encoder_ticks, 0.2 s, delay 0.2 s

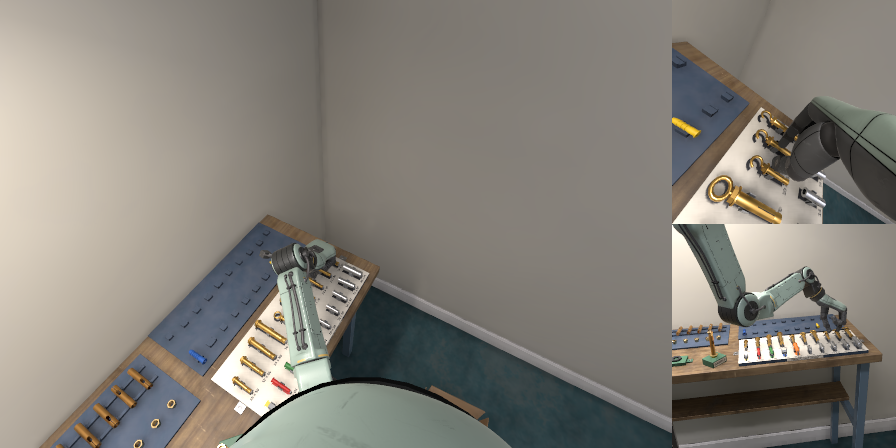R joints -31 13 87 -27 -73 47, 615 228 58, 2 -1 -100, 97 -25 3, 7, tips 19 38 148, 21 75 151, 7 52 89, -13 48 80. Torso joints 783. Base. Camera 105 23 910, 63 18 -76, 27 -96 0
1699,2197,3041,1736,1216,2580,7,19,38,148,21,75,151,7,52,89,-13,48,80,783,0,0,2048

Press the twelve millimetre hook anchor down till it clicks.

1704,2199,2999,1734,1252,2595,7,20,38,149,20,74,150,8,52,89,-13,48,80,783,0,0,2048
